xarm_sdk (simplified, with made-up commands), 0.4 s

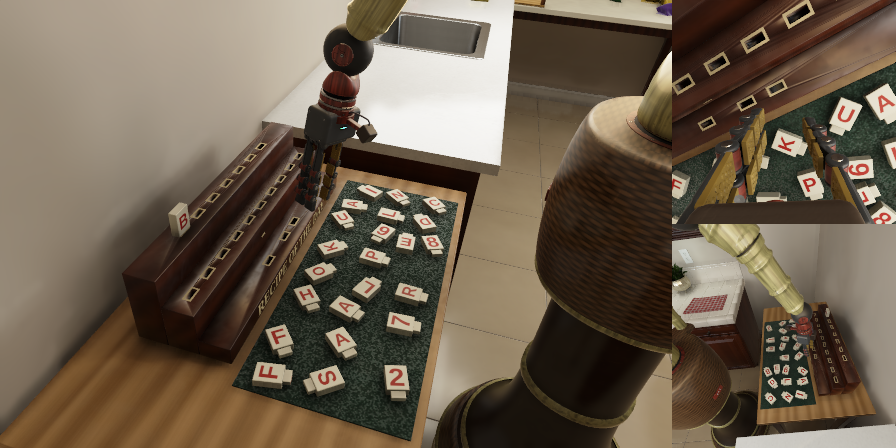R 560 320 112, 10 13 -99, -10 -99 -14, 42. Camera 76 970 645, 45 -67 -60, -81 -59 5
arm.set_servo_cartesian([560.3, 319.9, 112.4, -172.1, -5.1, -6.5])
arm.set_gripper_position(269)

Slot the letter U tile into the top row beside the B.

arm.set_servo_cartesian([558.6, 245.8, 69.9, -178.4, 16.6, -24.7])
